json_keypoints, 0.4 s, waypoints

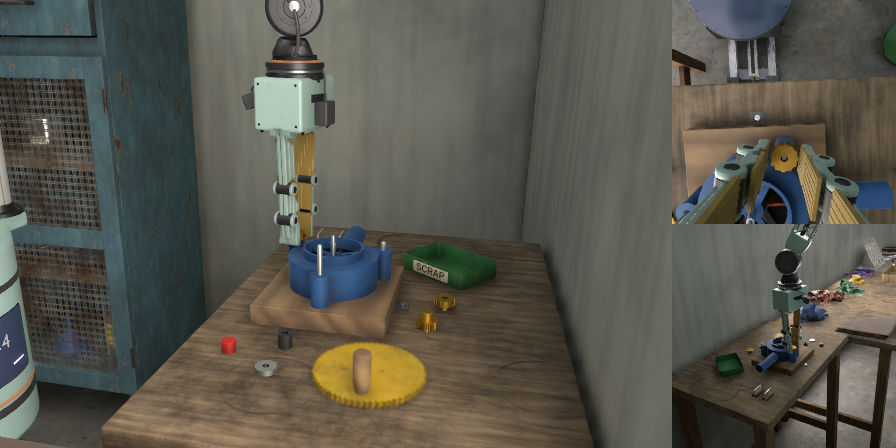R 598 172 108, 0 0 -100, 18 98 0, 37. Base. Camera 877 -734 407, -22 93 -30, 97 23 1
{"arm": {"points": [598.6, 171.7, 228.0, 593.0, 143.8, 108.0, 603.2, 199.5, 107.9]}, "base": [0.0, 0.0, 0.000]}

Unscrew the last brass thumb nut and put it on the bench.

{"arm": {"points": [598.4, 170.9, 227.7, 579.1, 150.0, 107.8, 616.8, 192.1, 107.7]}, "base": [-0.3, 0.0, 0.000]}
